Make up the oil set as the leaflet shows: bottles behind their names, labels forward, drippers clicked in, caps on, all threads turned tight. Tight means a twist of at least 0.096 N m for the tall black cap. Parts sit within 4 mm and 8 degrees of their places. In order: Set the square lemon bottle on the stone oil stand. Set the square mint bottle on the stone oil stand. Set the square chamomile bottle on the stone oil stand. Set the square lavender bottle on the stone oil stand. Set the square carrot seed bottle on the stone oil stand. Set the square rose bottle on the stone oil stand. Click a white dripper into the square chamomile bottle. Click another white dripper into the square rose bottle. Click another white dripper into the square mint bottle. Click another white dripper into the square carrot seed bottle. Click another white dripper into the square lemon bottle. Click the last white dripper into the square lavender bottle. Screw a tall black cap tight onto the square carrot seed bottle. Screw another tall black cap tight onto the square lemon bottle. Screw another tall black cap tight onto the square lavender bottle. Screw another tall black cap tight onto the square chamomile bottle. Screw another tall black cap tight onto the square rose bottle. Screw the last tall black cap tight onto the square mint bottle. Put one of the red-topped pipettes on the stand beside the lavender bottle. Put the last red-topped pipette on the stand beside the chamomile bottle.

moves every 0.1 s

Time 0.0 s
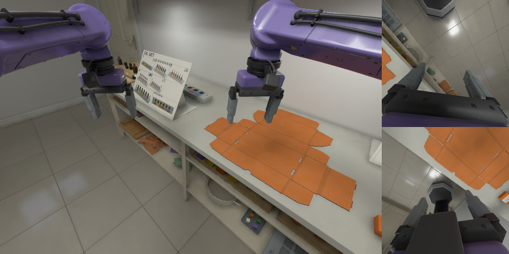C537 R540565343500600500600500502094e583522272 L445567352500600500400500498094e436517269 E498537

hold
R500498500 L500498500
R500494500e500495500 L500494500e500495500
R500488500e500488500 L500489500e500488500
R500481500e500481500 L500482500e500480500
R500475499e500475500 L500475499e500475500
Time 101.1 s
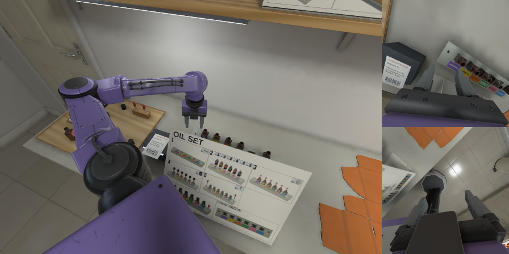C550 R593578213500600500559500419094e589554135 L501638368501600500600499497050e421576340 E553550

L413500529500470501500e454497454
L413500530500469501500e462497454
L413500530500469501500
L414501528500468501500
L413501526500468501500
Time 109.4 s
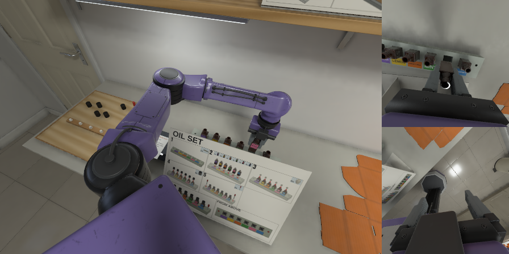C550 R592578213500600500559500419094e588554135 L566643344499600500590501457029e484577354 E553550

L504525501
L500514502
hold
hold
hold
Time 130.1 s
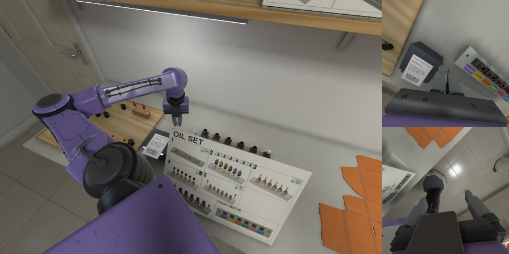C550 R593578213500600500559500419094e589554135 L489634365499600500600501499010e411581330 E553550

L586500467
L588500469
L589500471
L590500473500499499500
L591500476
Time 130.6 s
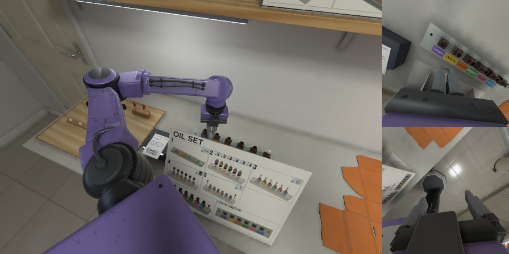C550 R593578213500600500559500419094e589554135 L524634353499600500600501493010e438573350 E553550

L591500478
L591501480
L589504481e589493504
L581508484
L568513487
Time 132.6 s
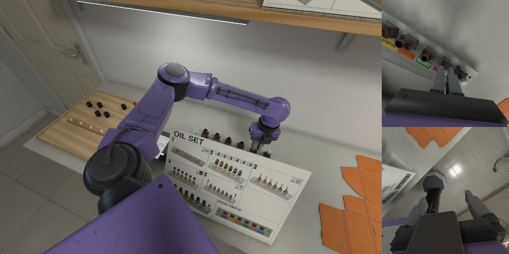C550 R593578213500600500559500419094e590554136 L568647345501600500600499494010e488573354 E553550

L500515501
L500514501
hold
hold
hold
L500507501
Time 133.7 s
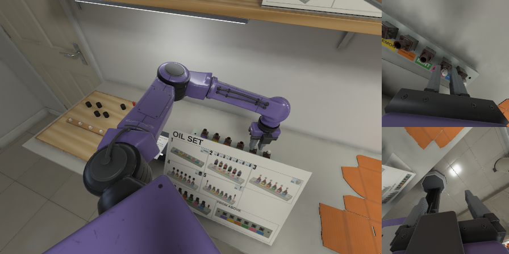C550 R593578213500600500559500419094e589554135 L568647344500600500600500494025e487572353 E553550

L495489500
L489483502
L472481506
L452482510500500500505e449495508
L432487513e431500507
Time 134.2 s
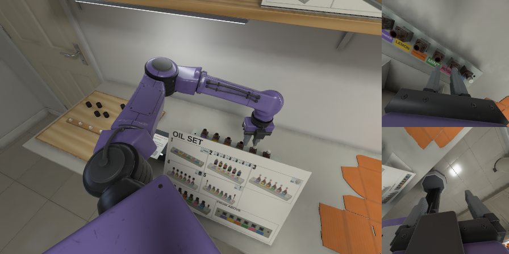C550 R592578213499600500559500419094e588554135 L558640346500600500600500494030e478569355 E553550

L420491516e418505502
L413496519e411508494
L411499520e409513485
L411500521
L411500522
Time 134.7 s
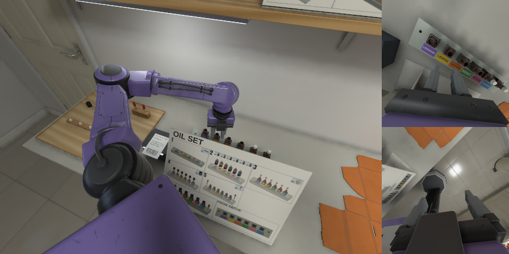C550 R593578213500600500559500419094e589554135 L524639354501600500600499494030e444573352 E553550

L411500524
L411501526
L412501528
L412501530
L413501532
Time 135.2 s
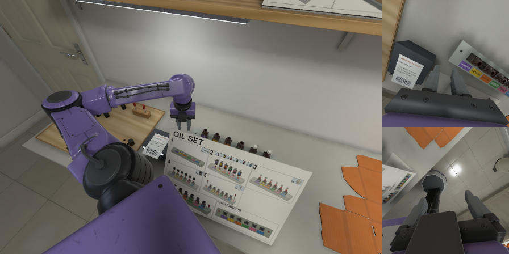C550 R593578213500600500559500419094e589554135 L489639365501600500600499494030e414581334 E553550

L413501533
L413500534
L413500535
L413501534
L412502533
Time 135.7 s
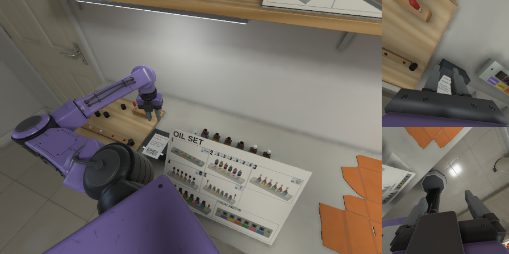C550 R593578213500600500559500419094e589554135 L456639379501600499600499494030e402587316 E553550

L411503530
L410504527
L409507520
L409509514
L408513504e498516482
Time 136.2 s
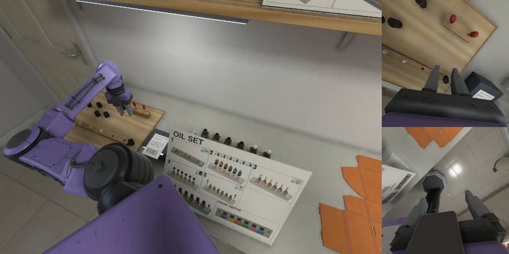C550 R593578213500600500559500419094e589554135 L420641389501600499600499494030e400591308 E553550

L410518495e499518481
L415526485e500522478
L423535478
L441543478
L460547482
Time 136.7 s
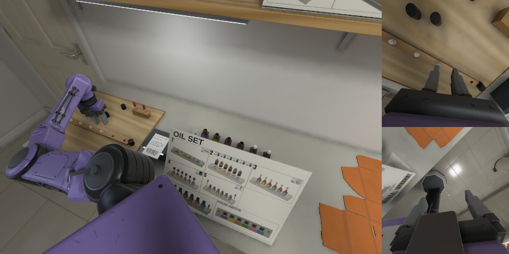C550 R593578213500600500559500419094e589554135 L390653383501600499600499494030e400599301 E553550

L478542490e506519493
L490533495e506516497
L496520498
hold
hold
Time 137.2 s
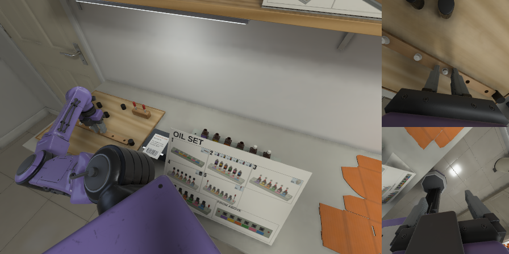C550 R593578213500600500559500419094e589554135 L386664381500600499600500494030e402604299 E553550

hold
hold
hold
L500500501500500500470
hold
hold
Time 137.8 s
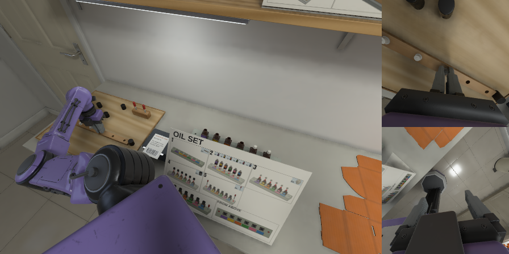C550 R593578213500600500559500419094e589554135 L386664381500600499600500494010e402604299 E553550

hold
L500494500
L500484500
L503468501
L507451504500502500500e493481501
L519441510500504500500e493476507
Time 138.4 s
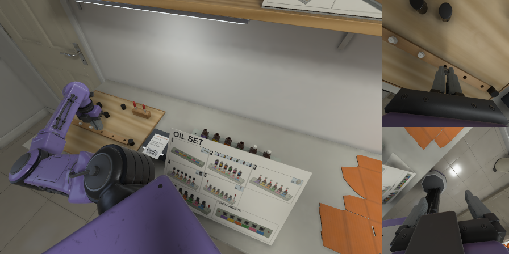C550 R593578213500600500559500419094e589554135 L387656382500600500600500494010e400601299 E553550

L534437518500506500500e495473516
L551445522500507500500e497472522
L567457523499508500500e501477525
L578472517499509500500e503481525
L585484509499509499500
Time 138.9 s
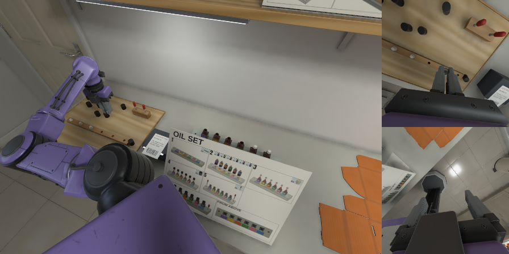C550 R593578213500600500559500419094e589554135 L407635389499600500599501485010e399591306 E553550

L587493498500510499500
L587497489500510499500
L586499480500511499500
L586500475499511499500
L585501470499511499500
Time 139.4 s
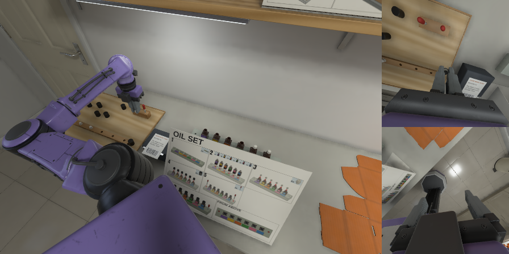C550 R593578213500600500559500419094e589554135 L441633385499600500596501471010e401586312 E553550

L584501468499511499500e510493523
L583501466500511499500e514495527
L583500466500511499500
L583500467500511499500
L583500468499511499500
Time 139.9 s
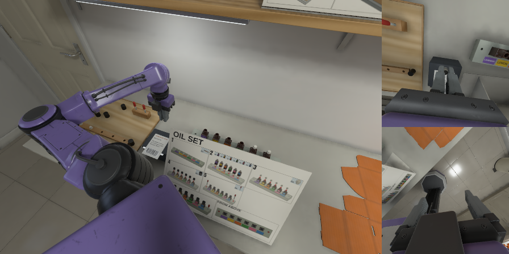C550 R593578213500600500559500419094e589554135 L474634372499600500590501457010e406583324 E553550

L584500469499511499500
L585500471500511499500
L585500473500511499500
L586500476500510499500
L587500478500510499500
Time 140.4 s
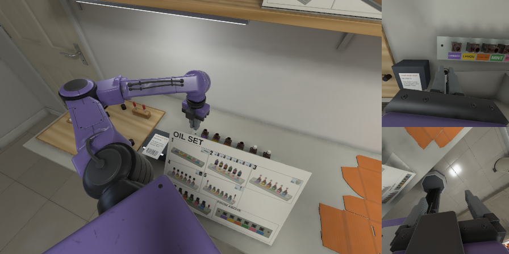C550 R593578213500600500559500419094e589554135 L508634361499600500583501444010e426576344 E553550

L588500480500509499500
L588501481500508499500e583486530
L586503483500508499500e584490521
L580506484500507498500
L569511487500506498500
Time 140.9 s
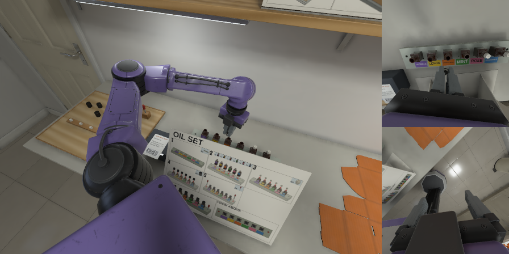C550 R592578213500600500559500419094e589554135 L541635353498600499575501434010e459571356 E553550

L552515491501504498500
L531519495
L515517498
hold
hold
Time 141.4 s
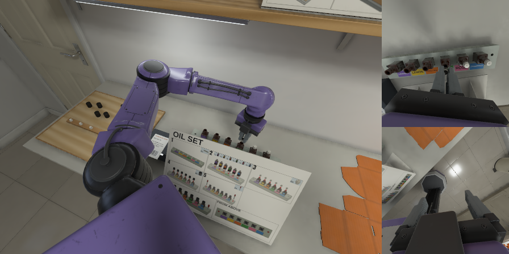C550 R592578213500600500559500419094e589554135 L555641350500600500573500432010e472571356 E553550

hold
hold
L500501501
L500505501
L500510500
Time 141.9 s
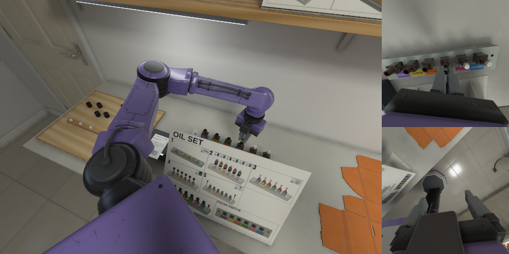C550 R592578213500600500559500419094e589554135 L555642350500600500573500432010e472572356 E553550

L500516500
L500519500
L500520500
L500519500
L499518500
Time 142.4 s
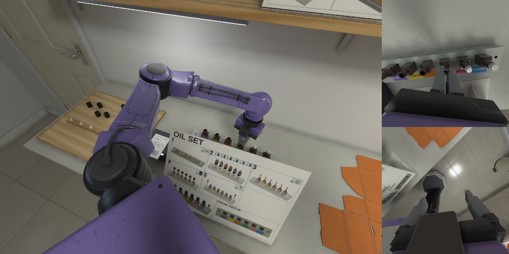C550 R593578213500600500559500419094e590555136 L556647351500600500573500432010e474573357 E553550

L499516501
L499514501
hold
hold
hold
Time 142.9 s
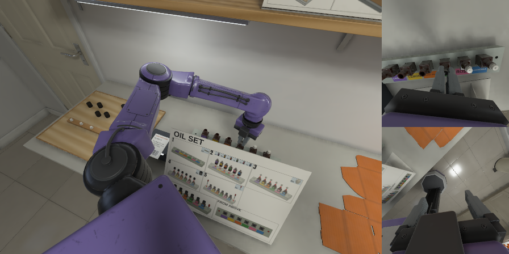C550 R593578213500600500559500419094e590555136 L556647351501600501573500432011e474573357 E553550

L499506501
L500501501499500501514
L500500501
hold
L500496500
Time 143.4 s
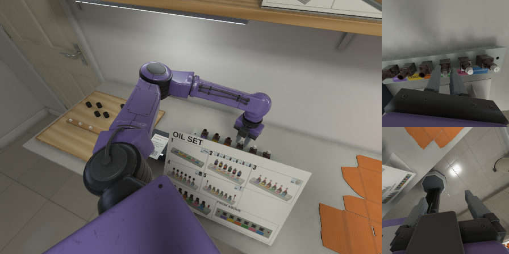C550 R592578213500600500559500419094e589554135 L555647350500600500573500432025e473573355 E553550

L498495499
L495489500
L489483503500499500500
L472481508500496500500
L452483513500492500505e449500499
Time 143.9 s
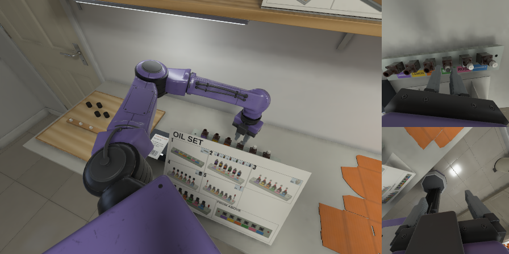C550 R592578213500600500559500419094e589554135 L552643351500600500574500433025e469571356 E553550

L432488518500489500500
L420492523500486500500
L414496528499484501500
L413498530499483501500
L413500531499482501500
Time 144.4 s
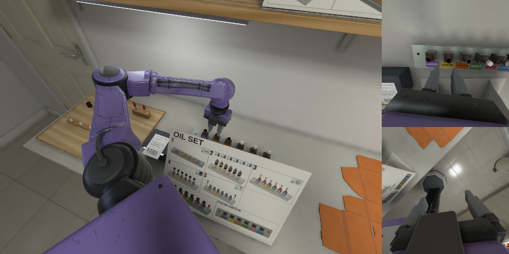C550 R593578213500600500559500419094e589554135 L522639361501600500585499447030e440574351 E553550

L413501531500481501500
L412501532500480501500
L412501532500479501500
L412501532500478501500
L412501532500478501500
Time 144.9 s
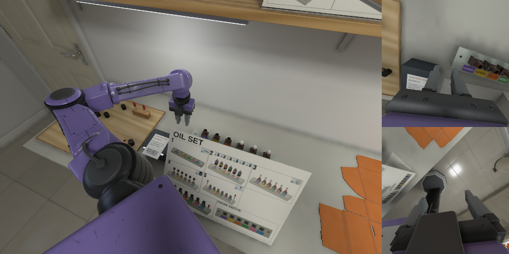C550 R593578213500600500559500419094e589554135 L488639374501600500596499472030e414581334 E553550

L411501531500477501500
L411500530500477501500
L410500527500477501500
L409500525500477501500
L408501522500478501500
